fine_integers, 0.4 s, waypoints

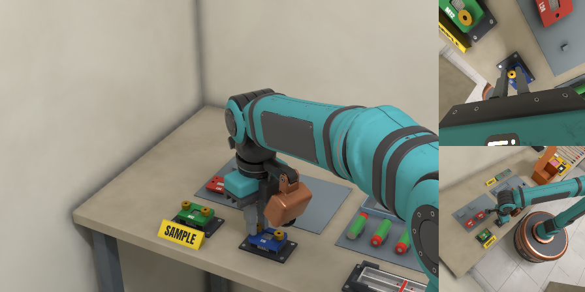R 597 62 44, 0 0 -100, 38 -92 0, 17. Camera -350 348 806, 83 -20 -51, -25 -97 -4
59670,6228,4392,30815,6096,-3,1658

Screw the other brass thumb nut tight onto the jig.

59761,6227,4485,30603,7077,-26,3158
